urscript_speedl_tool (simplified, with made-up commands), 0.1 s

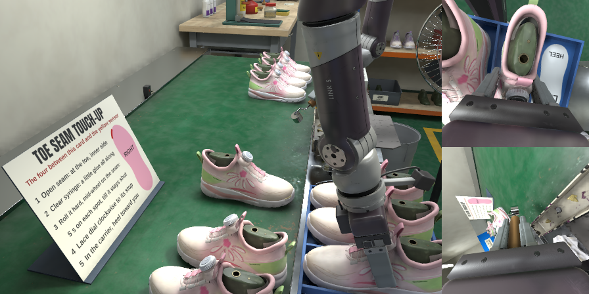R 270 385 1038, -71 60 -36, 54 80 27, 22. L 262 458 473, 37 92 -10, -26 -1 -97, 65. Base. Camera 512, 0 46 89, 100 0 0

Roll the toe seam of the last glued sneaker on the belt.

right: speedl(in_tool([0.000, 0.000, 0.000, 0.00, 0.00, 0.00]), a=5)
right: rq_move(222)
left: speedl(in_tool([0.000, 0.000, 0.000, 0.00, 0.00, 0.00]), a=5)
left: rq_move(107)
set_base([0.000, 0.000, 0.00])
